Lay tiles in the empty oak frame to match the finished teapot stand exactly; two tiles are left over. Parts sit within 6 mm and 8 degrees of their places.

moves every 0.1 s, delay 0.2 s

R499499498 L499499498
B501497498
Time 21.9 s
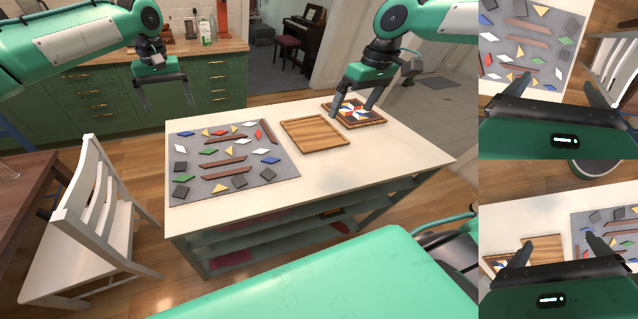C547 R580572360499600500404499471110e638511287 L448575372500600500404500471110e391531298 E482547

B504490493
B507481486
B511472479
B514463473
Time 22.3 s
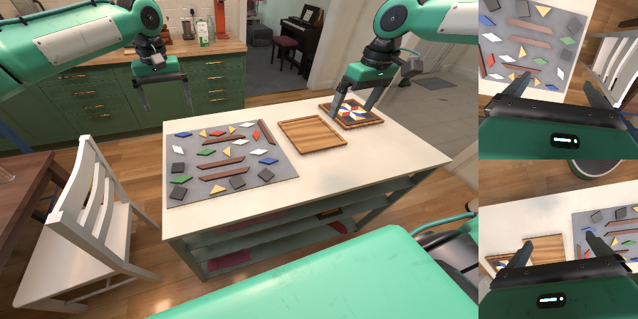C547 R580571360499600500404499471110e638511288 L448575372500600500404500471110e391531297 E482547

B516455467
B518449463
B520444459
B522439455
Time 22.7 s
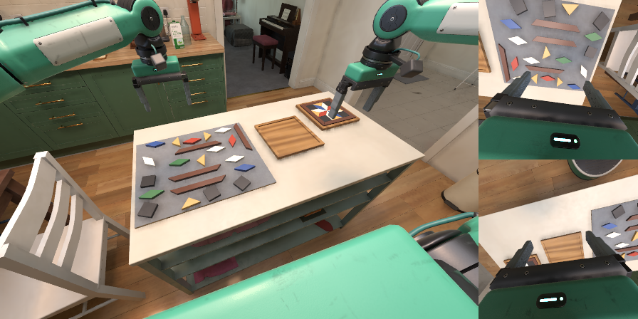C547 R580572360499600500404499471110e635511287 L448575372500600500404500471110e389531294 E482547

R501499499 B522437454
B522436453
B522437453
L499498497 B522439455
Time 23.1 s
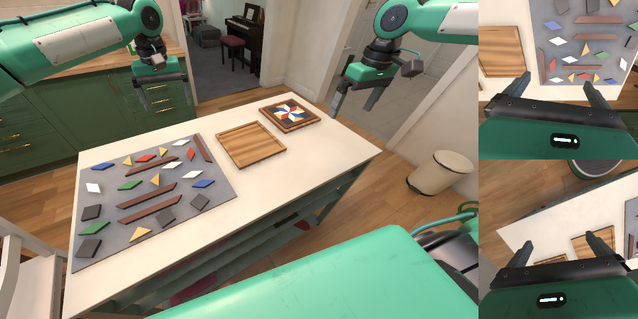C547 R580572360499600499404499471110e634511286 L448575371500600500404500471110e387531293 E482547

B520443458
B519448462
B517455467
B514462472
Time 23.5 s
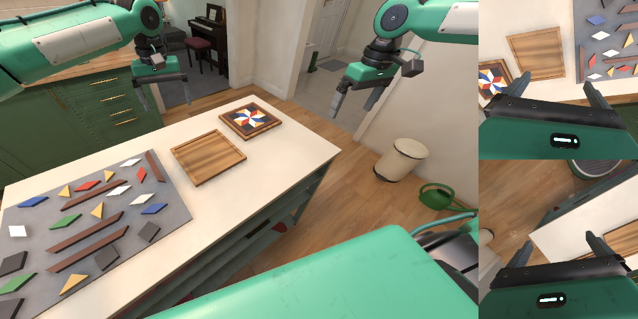C547 R580572359499600500404499471110e638511286 L448575371500600500404500471110e391531297 E482547

B510472479
B507481485
B504490492
hold
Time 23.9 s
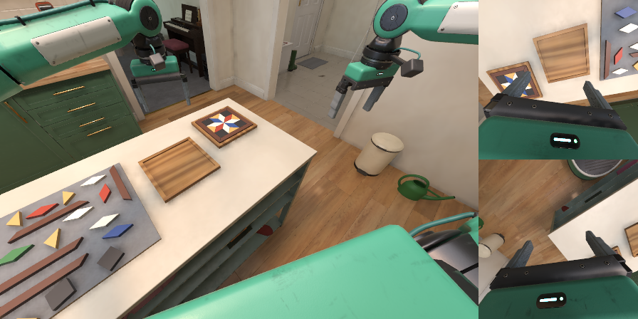C547 R579572359499600499404499471110e636510286 L447575371500600500404499471110e388531295 E482547

hold
hold
hold
hold
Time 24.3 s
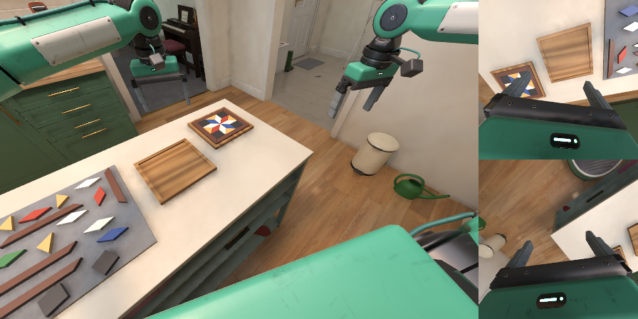C547 R579572359499600500404499471110e638510287 L447575371500600500404500471110e391531297 E482547

R500499499 L500499499 E509500
E533501
E566503
E599504
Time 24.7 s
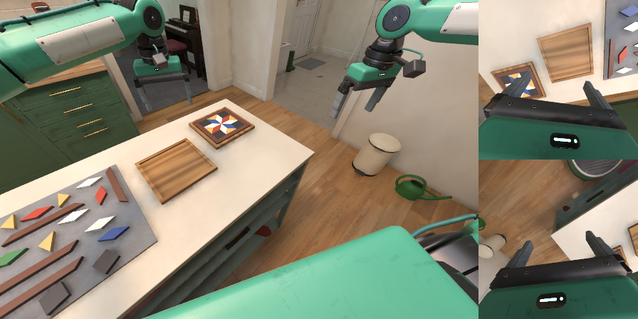C547 R582572358499600500404499472110e639511284 L451575373500600500404500473110e392531300 E483547

E623505
E635505
E632505
E615505
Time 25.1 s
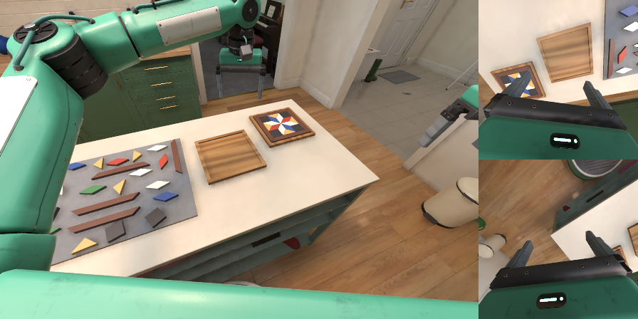C548 R621571323499600500400499507110e650510234 L503574381500600500400500507110e423531332 E503548

E584503
E548502
hold
hold
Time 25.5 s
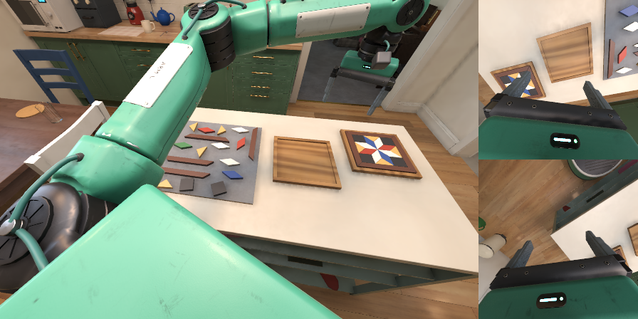C549 R652571246499600501419499558110e630510155 L581574358500600500419500558110e488530357 E535549

hold
hold
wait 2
L489503501500504500460
L478508503500507500460
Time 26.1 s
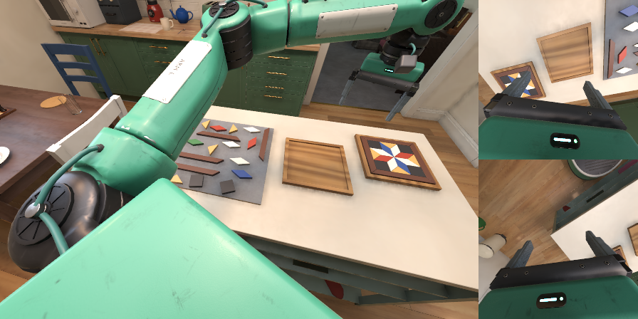C549 R653571239499600501421499562110e626510149 L587574354500600500421500562110e494530358 E538549

L467513505500509500460
L459517505500510500460
L453520506500511500473e457512516
L452520506499511500500e456510513
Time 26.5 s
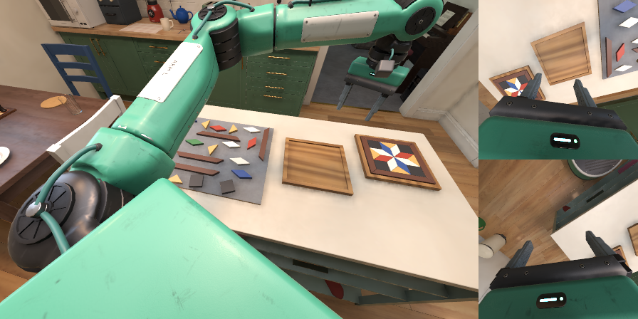C549 R653571239499600501421499562110e626510149 L579577355500600500427500569060e486533362 E538549

L451521506499510500500
L450521506500510500500
L449521507500511500500
L450521507500511501500
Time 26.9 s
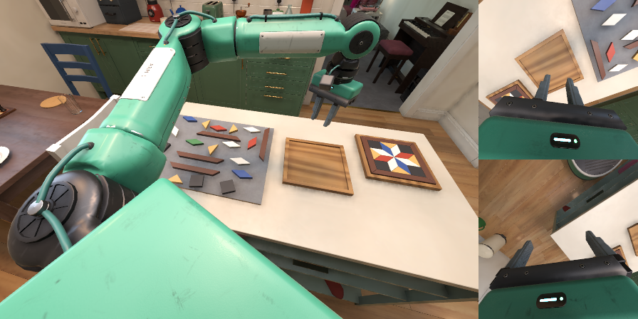C549 R653571239499600501421499562110e626510149 L562585358500600500438500578033e466538368 E538549

L450521507500510501500
L450521506499510500500e452512497
L450522506499511500500e452511494
L450521507500511501500
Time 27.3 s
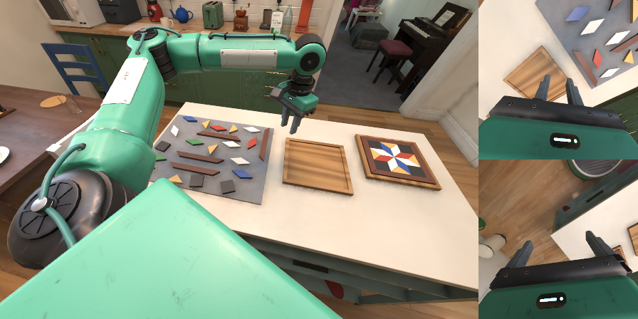C549 R653571239499600501421499562110e627510149 L541595361500600501452500587033e445545370 E538549

L451521507500510501500
L450522506500510500500
L450521506500511500500
L451521506500511500500
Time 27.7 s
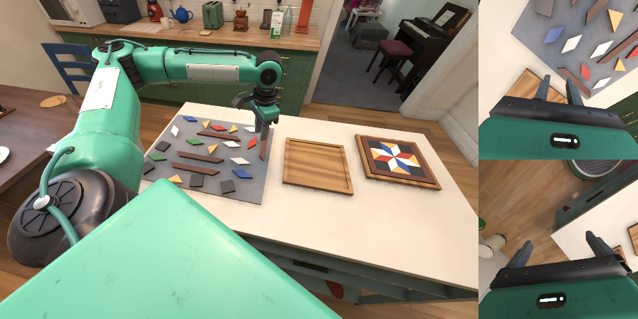C549 R653571239499600501421499562110e627510149 L516606365500600500468500595033e423550366 E538549

L452521506500510500500
L451521506500510501500e460507476
L450521506500511501500e461505473
L451521506500511500500e463505472
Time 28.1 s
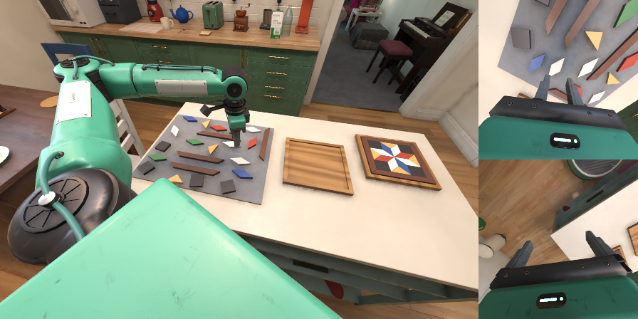C549 R653571239499600501421499562110e627510149 L495616368500600500484500599033e402556357 E538549

L451521506500510500500
L451521506500510500500
L454518506500510500500
L458515505500510501500
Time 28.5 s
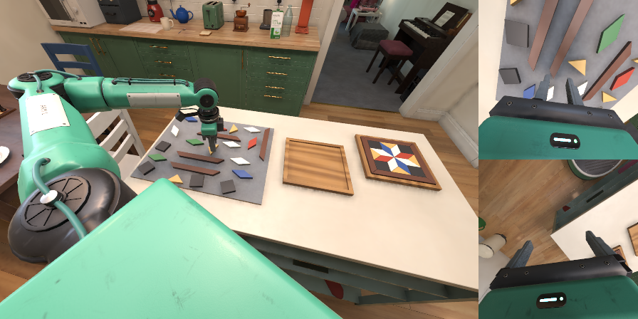C549 R653571239499600501421499562110e627510149 L474626371500600500500500600033e385558344 E538549

L466512504501511501500
L473510503501510500500
L483508502500507500500
L490507500500505500500
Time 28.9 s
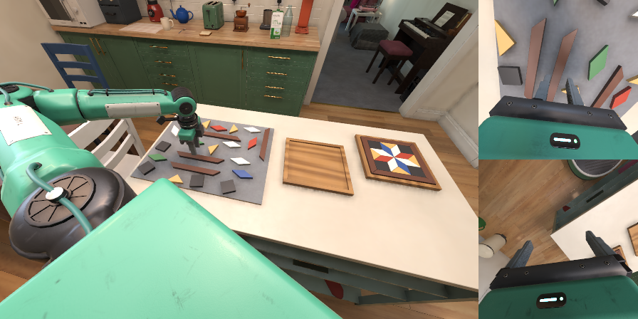C549 R653571239499600501421499562110e627510150 L456633374500600500516500599033e374559333 E538549

L496504500
hold
L499499499
hold
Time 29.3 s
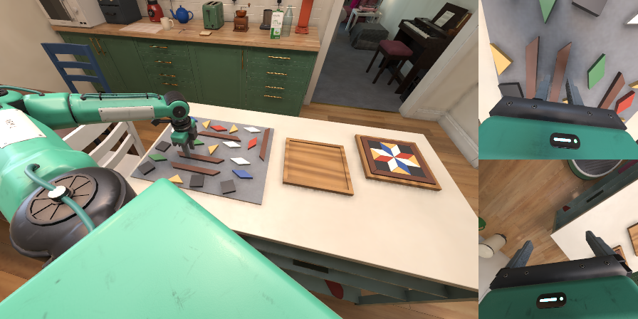C549 R653571239499600501421499562110e627510150 L451636375500600500524500597033e372559329 E538549

hold
hold
L501498499
hold
hold
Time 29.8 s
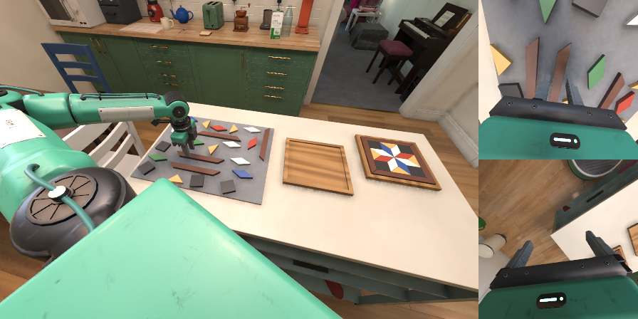C549 R653571239499600500421499562110e627510150 L451636375500600500524500597033e372559329 E538549

hold
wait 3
L497506499
L496512499
L497514500
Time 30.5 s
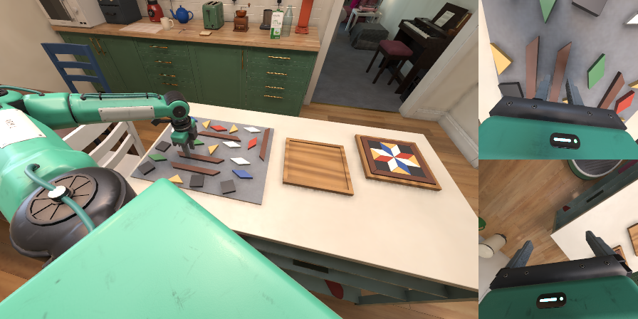C549 R653571239499600501421499562110e627510150 L451636375500600500524500597033e372559329 E538549

L499512500
L499507499
L500502499
hold
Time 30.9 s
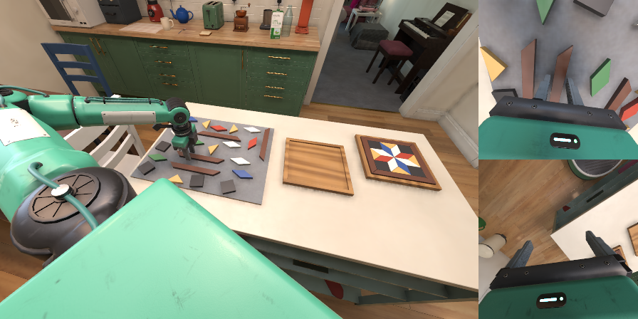C549 R653571239499600501421499562110e627510150 L450642375500600500524500597033e372559330 E538549

hold
L499499499500500500467
hold
hold
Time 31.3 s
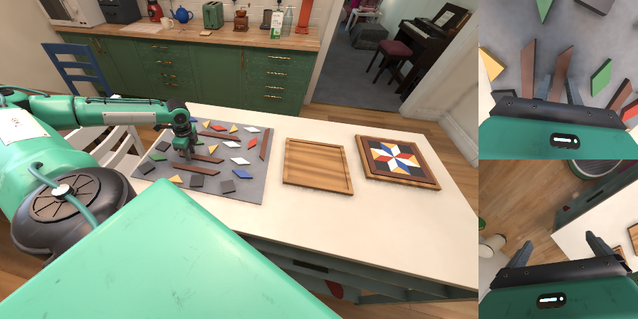C549 R653571239499600501421499562110e627510150 L450643375500600500524500597029e373559330 E538549

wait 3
L500491499
L501482499
L510474500
L521472502
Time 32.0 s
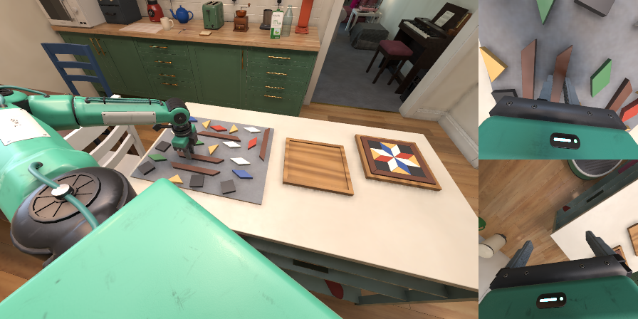C549 R653571239499600500421499562110e627510150 L450641375500600500524500597022e372559330 E538549

L533478504
L542486505
L548492506
L552495506e539498539
